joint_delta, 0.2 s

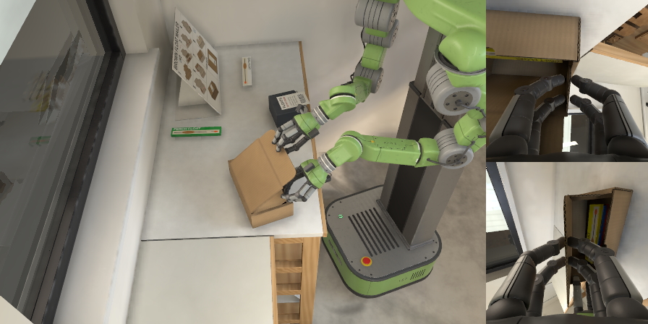R joints -42 -36 49 109 117 88 11, 484 -29 186, 86 0 -51, -51 0 -86, 0, tips 18 -6 147, 18 7 146, -18 7 147, -18 -6 147. L joints -21 -57 71 87 -8 -56 -45, 517 113 117, 84 0 -55, -2 100 -3, 9, tips 18 13 147, 18 -12 146, -18 -10 146, -18 13 146. Torso joints 713. Base. Camera 827 910 1302, -15 -63 -76, -95 31 -8

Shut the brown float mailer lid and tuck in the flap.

R501501502500501502498500t500515492i500481489m500477488r500521488 L530480521577637338417526t500515499i500487500m500485500r500514500 T498 B500500500
